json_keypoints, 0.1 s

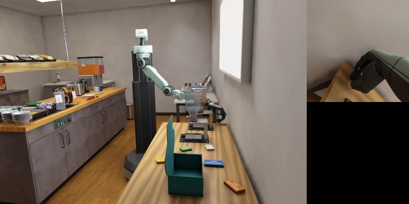R 585 618 50, 32 5 -95, 35 92 17, 35, tips 20 27 148, 31 81 149, 9 82 150, -13 48 73. Base. Camera 2374 -206 607, -97 12 -19, 13 99 -4
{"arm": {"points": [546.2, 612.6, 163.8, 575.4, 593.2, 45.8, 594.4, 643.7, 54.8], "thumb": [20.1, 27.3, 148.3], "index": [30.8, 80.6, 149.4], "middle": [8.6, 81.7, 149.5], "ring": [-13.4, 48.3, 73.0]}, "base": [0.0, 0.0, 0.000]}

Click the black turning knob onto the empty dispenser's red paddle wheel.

{"arm": {"points": [527.1, 604.2, 186.3, 554.0, 597.0, 67.9, 570.3, 632.2, 76.1], "thumb": [20.1, 40.3, 146.3], "index": [30.2, 77.0, 148.7], "middle": [7.6, 74.7, 147.5], "ring": [-13.4, 49.3, 70.8]}}
